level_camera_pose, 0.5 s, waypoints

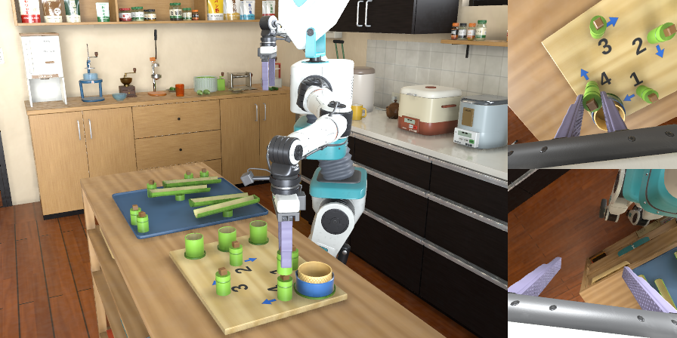R 61 282 2172, 0 100 0, -23 0 -97, 128. L 66 536 1048, 1 100 0, -6 0 100, 34. Base. Camera 656, 0 29 96, 100 1 0
R515570793500600500477500403128 L517634512501600500494500600034 B500500500

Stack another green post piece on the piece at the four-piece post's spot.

L517639512500600500494500600027
